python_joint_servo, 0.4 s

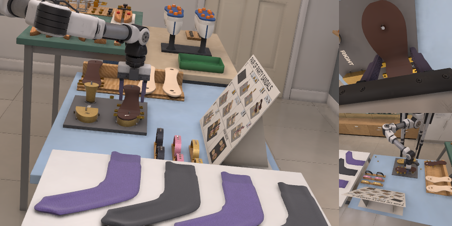R joints 57 92 -102 110 -92 78 -38, 707 -25 65, 1 0 -100, 100 0 1, 64. Torso joints 596. Base. Camera 703 -1860 687, 7 94 -34, 99 -3 12
arm.servo_j([1.001, 1.609, -1.775, 1.917, -1.606, 1.359, -0.657])
arm.gripper.move(0.064)
torso.move(0.596)
base.move(0.000, 0.000, 0.000)

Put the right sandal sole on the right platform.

arm.servo_j([1.008, 1.642, -1.735, 1.929, -1.564, 1.384, -0.659])
